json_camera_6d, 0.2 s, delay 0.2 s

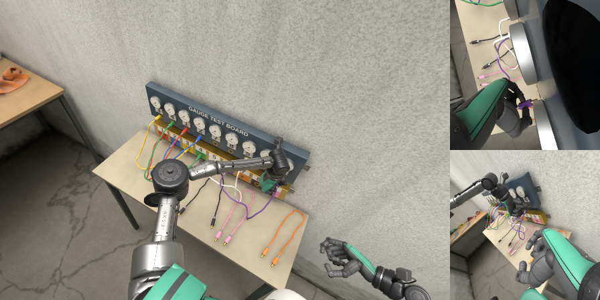R 286 326 675, -92 26 29, 4 -68 73, 16, tips 17 26 106, 17 69 108, 7 44 75, -10 40 66, -21 39 60. L 213 143 889, 63 49 60, 76 -24 -60, 3, tips 18 -35 106, 18 -60 107, 7 -45 62, -10 -44 56, -22 -42 51. Base. Camera 967, 8 -63 -77
{"right": {"position": [0.286, 0.326, 0.675], "rotation": [-0.394, -0.686, -0.611, 0.040, -0.677, 0.735], "gripper": 0.016, "thumb": [0.017, 0.026, 0.106], "index": [0.017, 0.069, 0.108], "middle": [0.007, 0.044, 0.075], "ring": [-0.010, 0.040, 0.066], "little": [-0.021, 0.039, 0.060]}, "left": {"position": [0.213, 0.143, 0.889], "rotation": [0.154, -0.839, 0.522, 0.762, -0.235, -0.603], "gripper": 0.003, "thumb": [0.018, -0.035, 0.106], "index": [0.018, -0.060, 0.107], "middle": [0.007, -0.045, 0.062], "ring": [-0.010, -0.044, 0.056], "little": [-0.022, -0.042, 0.051]}, "base": [0.000, 0.000, 0.000]}

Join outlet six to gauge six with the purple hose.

{"right": {"position": [0.286, 0.326, 0.675], "rotation": [-0.394, -0.686, -0.611, 0.040, -0.677, 0.735], "gripper": 0.016, "thumb": [0.017, 0.026, 0.106], "index": [0.017, 0.069, 0.108], "middle": [0.007, 0.044, 0.074], "ring": [-0.010, 0.040, 0.066], "little": [-0.021, 0.040, 0.059]}, "left": {"position": [0.217, 0.137, 0.893], "rotation": [0.153, -0.841, 0.520, 0.761, -0.235, -0.605], "gripper": 0.000, "thumb": [0.019, -0.045, 0.101], "index": [0.020, -0.048, 0.101], "middle": [0.007, -0.046, 0.061], "ring": [-0.010, -0.044, 0.055], "little": [-0.021, -0.042, 0.051]}, "base": [0.000, 0.000, 0.000]}
